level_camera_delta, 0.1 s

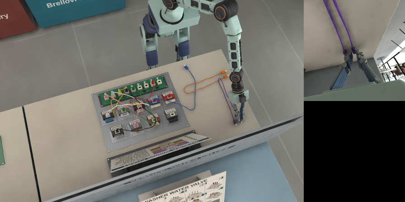R 573 1515 504, 25 77 -59, 92 0 39, 15. Base. Camera 1550, 3 93 37, 100 -3 0

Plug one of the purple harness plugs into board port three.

R500505500
